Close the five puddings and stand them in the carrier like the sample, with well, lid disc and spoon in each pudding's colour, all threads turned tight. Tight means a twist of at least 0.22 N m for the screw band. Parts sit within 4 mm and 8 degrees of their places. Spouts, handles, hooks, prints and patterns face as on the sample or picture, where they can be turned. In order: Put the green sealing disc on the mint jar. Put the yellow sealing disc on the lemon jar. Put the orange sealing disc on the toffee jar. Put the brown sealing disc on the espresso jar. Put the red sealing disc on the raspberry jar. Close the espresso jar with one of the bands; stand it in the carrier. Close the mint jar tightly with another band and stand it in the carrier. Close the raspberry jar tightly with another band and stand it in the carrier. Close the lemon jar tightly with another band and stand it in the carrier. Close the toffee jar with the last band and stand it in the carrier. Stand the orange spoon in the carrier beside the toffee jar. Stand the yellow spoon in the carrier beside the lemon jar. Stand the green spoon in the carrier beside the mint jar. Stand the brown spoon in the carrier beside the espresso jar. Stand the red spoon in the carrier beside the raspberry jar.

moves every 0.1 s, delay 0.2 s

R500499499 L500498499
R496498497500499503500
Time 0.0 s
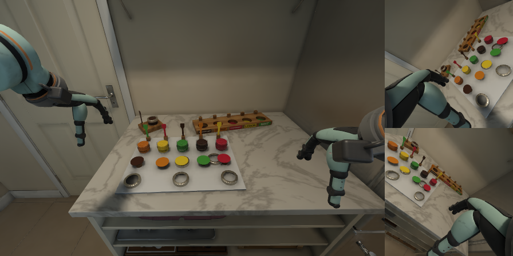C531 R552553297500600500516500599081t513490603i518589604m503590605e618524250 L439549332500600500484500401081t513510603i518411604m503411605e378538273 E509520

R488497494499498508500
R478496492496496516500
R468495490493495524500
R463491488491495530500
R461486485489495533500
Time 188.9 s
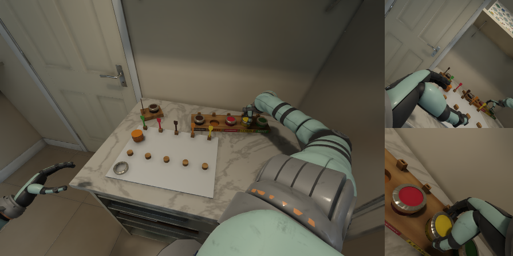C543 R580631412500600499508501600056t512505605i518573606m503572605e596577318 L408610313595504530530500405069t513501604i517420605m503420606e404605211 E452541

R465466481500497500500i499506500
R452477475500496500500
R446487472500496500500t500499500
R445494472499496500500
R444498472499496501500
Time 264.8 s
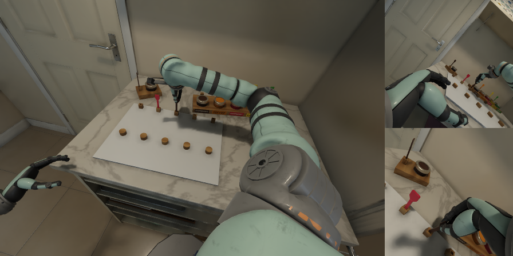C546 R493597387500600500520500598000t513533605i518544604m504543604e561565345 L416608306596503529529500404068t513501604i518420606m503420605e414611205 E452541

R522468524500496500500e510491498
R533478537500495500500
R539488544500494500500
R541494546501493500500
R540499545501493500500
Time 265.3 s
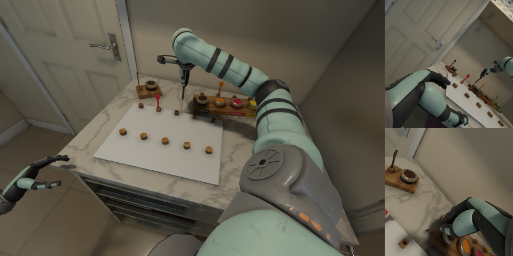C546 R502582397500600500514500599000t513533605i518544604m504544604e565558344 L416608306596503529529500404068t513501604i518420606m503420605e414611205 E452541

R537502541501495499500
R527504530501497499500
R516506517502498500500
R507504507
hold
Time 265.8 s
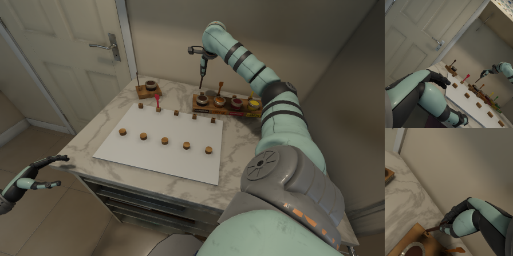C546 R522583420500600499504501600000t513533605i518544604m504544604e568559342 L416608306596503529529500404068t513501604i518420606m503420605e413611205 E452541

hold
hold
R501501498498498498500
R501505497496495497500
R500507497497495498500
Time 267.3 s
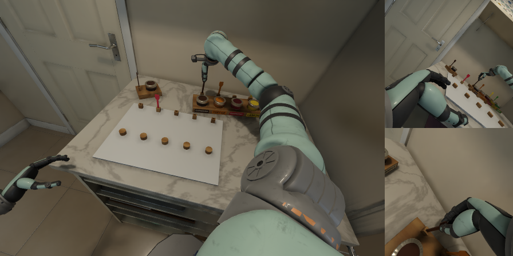C546 R524590421504600496497505600000t513533605i518544604m504544604e568562342 L416608306596503529529500404068t513501604i518420606m503420605e413611205 E452541

R500507499
R500506499
R500503498
hold
hold
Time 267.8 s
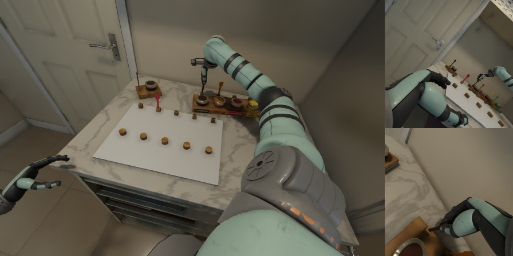C546 R524594421504600496497505600000t513533605i518544604m504544604e568563342 L416608306596503529529500404068t513501604i518420606m503420605e413611205 E452541

hold
Rt500501500i499500500m499500500
R500497499t500501500i500499500m500499500
R500496498t500499500i500501500m500501500
R501495498t500499500i500501500m500502500
R501489498t500498500i500502500m500503500
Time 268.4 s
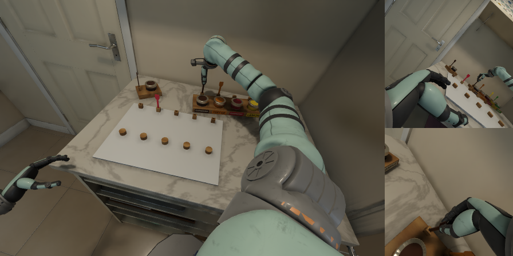C546 R524594421504600496497505600000t513532605i518545605m504544605e568564342 L416608306596503529529500404068t513501604i518420606m503420605e413611205 E452541

R498482497t500497500i500503500m500503500
R487479491500501500500t500492499i500509500m500509500
R474479483501502500500t500489500i500512501m500512501
R462485475501504501500t500491500
R453492469501506501500
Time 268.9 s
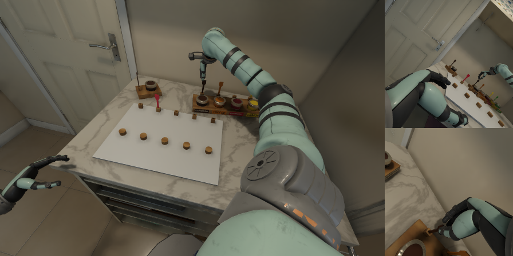C546 R520587419504600496498504600012t513526605i518551604m504551604e567561343 L416608306596503529529500404068t513501604i518420606m503420605e413611205 E452541

R449496467501507501500m500503500
R448497467501507501500i500501500
R448499467501507501500e461510507
R449502468501507502500
R452507469501507502500
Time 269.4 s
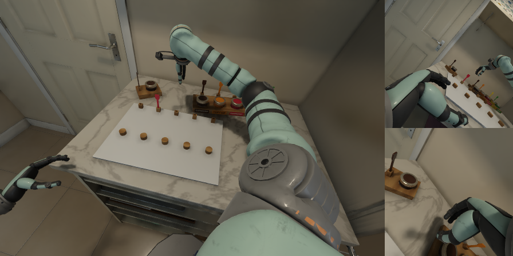C546 R494584403502600498510502600028t513519605i518559605m504560605e556562346 L416608306596503529529500404068t513501604i518420606m503420605e414611205 E452541

R458512472501506501500
R472514481
R486514490501501501500
R496508496500501501500
hold
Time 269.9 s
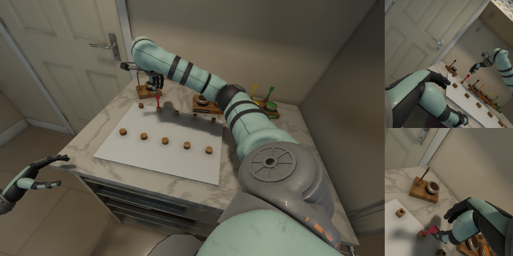C546 R472591391501600500519500598028t513519605i518559605m504560605e538567348 L416608306596503529529500404068t513501604i518420606m503420605e414611205 E452541

R501499498500500500500
hold
hold
R501504500
R503510501
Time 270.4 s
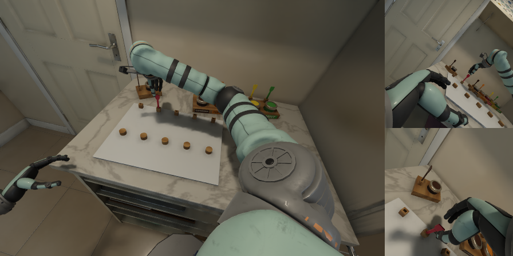C546 R472593390500600500520500598028t513519605i518559605m504560605e537568347 L416608306596503529529500404068t513501604i518420606m503420605e414611205 E452541

R502512500
R501510499
R501505498
hold
hold
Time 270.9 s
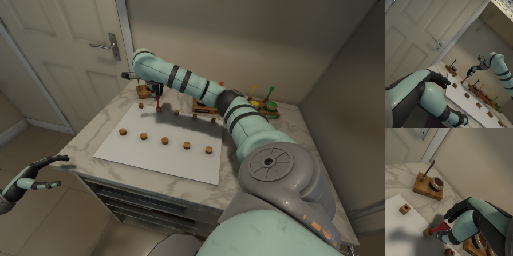C546 R472598391500600500520500598028t513519605i518559605m504560605e538571347 L416608306596503529529500404068t513501604i518420606m503420605e414611205 E452541

R500498499
hold
Rt500516499i500491500m499490500
Rm499489500
Ri500490500m500488499
Ri500490498m501491498
Ri500493499
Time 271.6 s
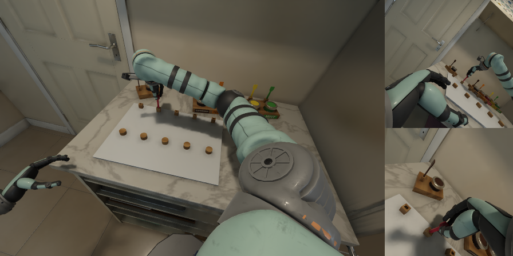C546 R472599391500600500520500598005t513533604i518551606m503550605e538571347 L416608306596503529529500404068t513501604i518420606m503420605e414611205 E452541

Ri499494499m500496499
Rt501503499i499493498m500495499
Rt501505499i499491497m500494498
Rt501507498i499491496m500494498
Rt501510497i499492496m500495497
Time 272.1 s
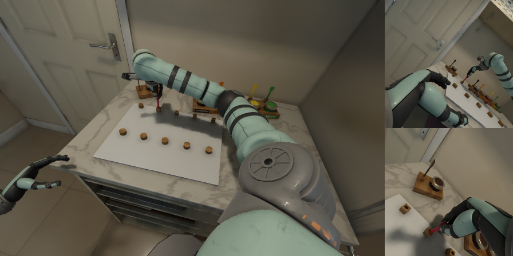C546 R472599391500600500520500598000t513532605i517544605m504544604e538571347 L416608306596503529529500404068t513501604i518420606m503420605e414611205 E452541

Rt501514495i500495497m500497497
Rt502516493i501496497
hold
R501493498
R501486498
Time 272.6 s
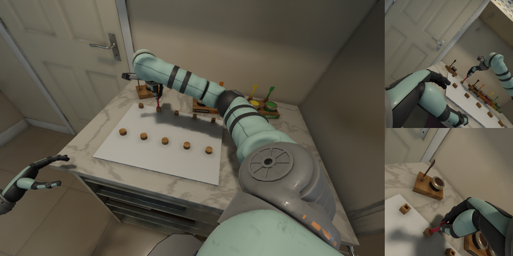C546 R472599391500600500520500598000t513534604i518545604m503544604e538571347 L416608306596503529529500404068t513501604i518420606m503420605e414611205 E452541

R503476500
R508466501
R522465505500499500500
R540472511500498500500
R553481516500497500500
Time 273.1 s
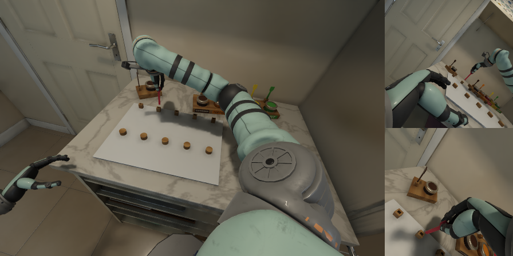C546 R477586392500600500519500598000t513534604i519545604m503544604e542564348 L416608306596503529529500404068t513501604i518420606m503420605e414611205 E452541

R558489518500497500500e545495493
R559494518500497500500e545498489
R558498518500497499500
R557498517500497499500
R558498517500497500500
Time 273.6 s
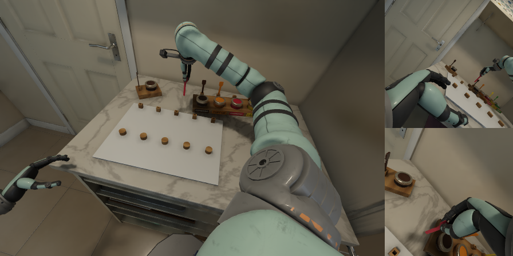C546 R504581401500600500514500599000t513534604i519545604m503544604e562561345 L416608306596503529529500404068t513501604i518420606m503420605e413611205 E452541

R558498517500497500500e532496483
R558498517501497499500e525503485
R558499517501497499500e520506487
R558500517500497499500e515509489
R558501517500497499500e510510492
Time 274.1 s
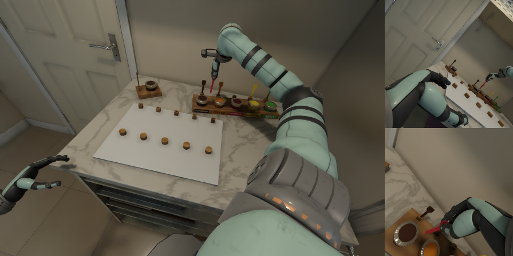C546 R536580411500600500507500600000t513534604i519545604m503544604e582557335 L416608306596503529529500404068t513501604i518420606m503420605e413610205 E452541

R556503516500498499500e506510494
R545505512500499499500
R530506508
R515506503
R505502500
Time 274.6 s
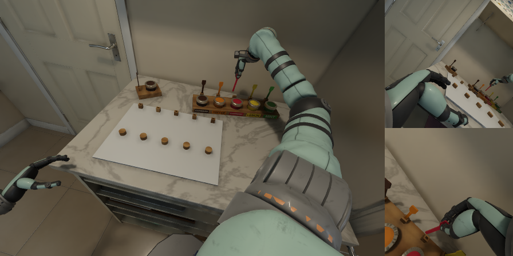C546 R564582420500600500503500600000t513534604i519545604m503544604e587562331 L416608306596503529529500404068t513501604i518420606m503420605e413611205 E452541

hold
hold
hold
R501502497500497500500
R501505497500494500500
R501506497500494500500
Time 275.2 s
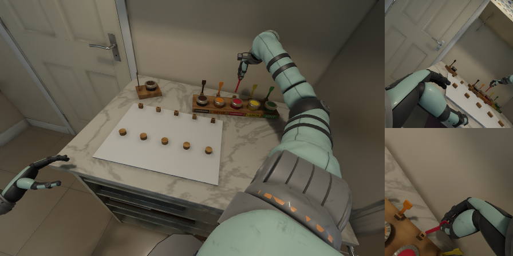C546 R567584421500600500503500600000t513534604i519545604m503544604e587563331 L416608306596503529529500404068t513501604i518420606m503420605e413611205 E452541

R501507497500496500500
R500506497
R500505498
R500504498
R500502498
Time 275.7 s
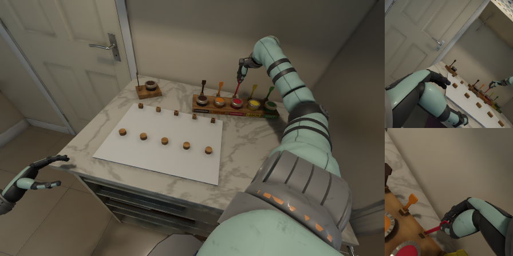C546 R567588420500600500495500600000t513534604i519545604m503544604e588566329 L416608306596503529529500404068t513501604i518420606m503420605e413611205 E452541

R500500498
hold
hold
R500502499
R500506499
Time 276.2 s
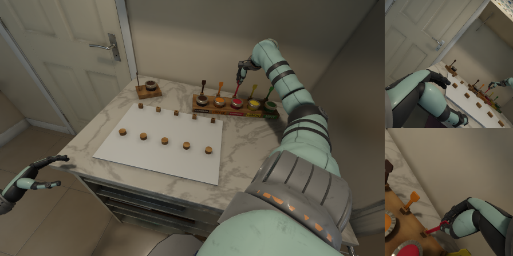C546 R567590420500600500495500600000t513534604i519545604m503544604e588567329 L416608306596503529529500404068t513501604i518420606m503420605e413611205 E452541

R500507498
R500506498500499500500
R500503498
hold
hold
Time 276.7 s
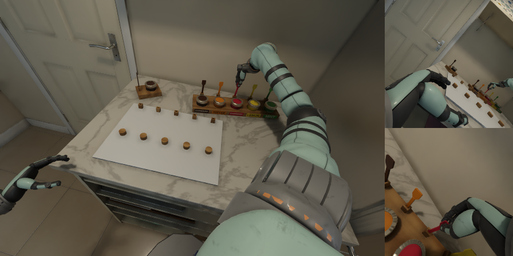C546 R567594420500600500494500600000t513534604i519545604m503544604e588569329 L416608306596503529529500404068t513501604i518420606m503420605e413611205 E452541

hold
R500497498t500501500i499499500m500499500
R500496499t500501500i500499500m500499500
R500496499t500499500i500501500m500501500
R500496498t500499500i501502500m500502500
R500491498t500499500m500503500
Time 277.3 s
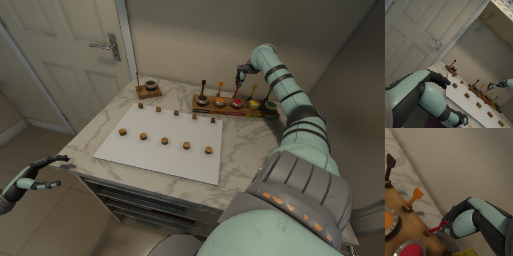C546 R567594420500600500494500600000t513533604i519546605m503545604e588569329 L416608306596503529529500404068t513501604i518420606m503420605e413611205 E452541

R500485498t500498500i500503500m500503500
R500477498t500491500i500509500m500509500
R500469498t500485500i499515501m500515501
R501464498t500481500i499519501m500519501
R501463498t500481500i499518500m500518501
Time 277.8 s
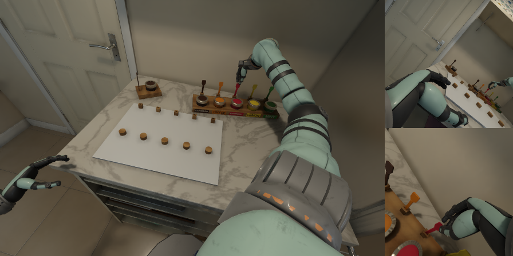C546 R567588420500600500494500600008t513529604i519550604m503549604e588566329 L416608306596503529529500404068t513501604i518420606m503420605e413611205 E452541

R500471498i499511500m500512500
R500481498
R500490498
Ri500501500
hold
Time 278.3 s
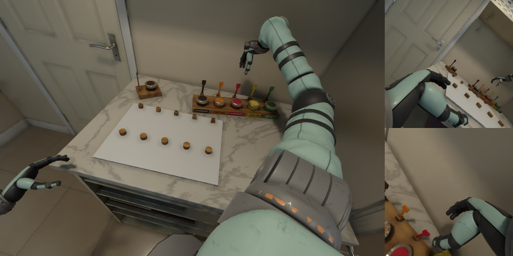C546 R567573420500600500494500600053t513507604i518572605m503572605e587557332 L416608306596503529529500404068t513501604i518420606m503420605e413611205 E452541

hold
hold
hold
hold
hold
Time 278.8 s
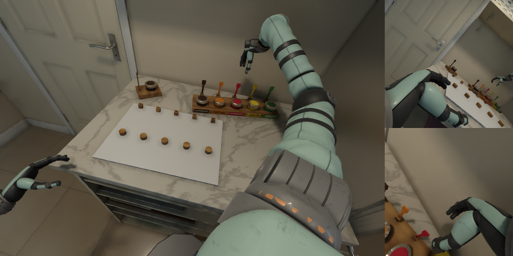C546 R567572420500600500494500600055t513505604i518573605m503573605e587556332 L416608306596503529529500404068t513501604i518420606m503420605e413611205 E452541

hold
hold
hold
hold
hold
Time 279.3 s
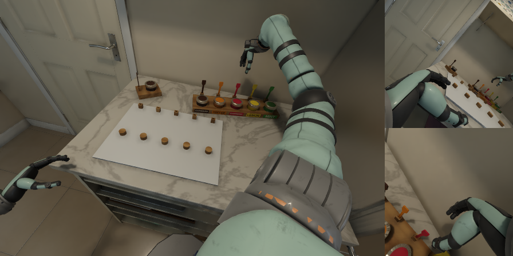C546 R567572420500600500494500600055t513505604i518573605m503573605e587556332 L416608306596503529529500404068t513501604i518420606m503420605e413611205 E452541

hold
hold
hold
hold
hold
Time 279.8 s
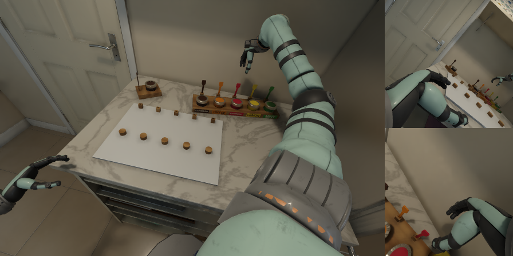C546 R567572420500600500494500600055t513505604i518573605m503573605e587556332 L416608306596503529529500404068t513501604i518420606m503420605e413611205 E452541

hold
hold
hold
hold
hold
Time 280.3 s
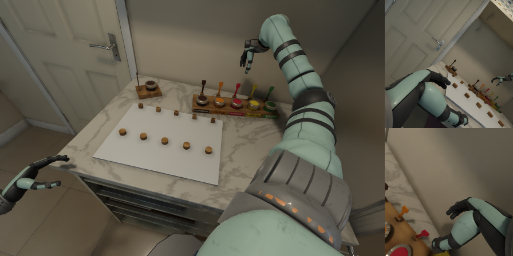C546 R567572420500600500494500600055t513505604i518573605m503573605e587556332 L416608306596503529529500404068t513501604i518420606m503420605e413611205 E452541

done
